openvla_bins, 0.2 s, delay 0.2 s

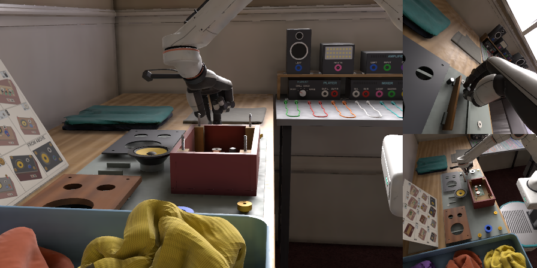R 26 -13 1377, 21 92 32, 30 -38 88, 6, tips 21 52 176, 34 80 178, 9 79 177, -14 57 90, -30 56 81. Base. Camera 347, -2 -97 -23

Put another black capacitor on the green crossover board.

132 112 96 128 123 127 0 128 131 128 128 127 128 127 127 127 128 129 125 127 129 126 128 128 128
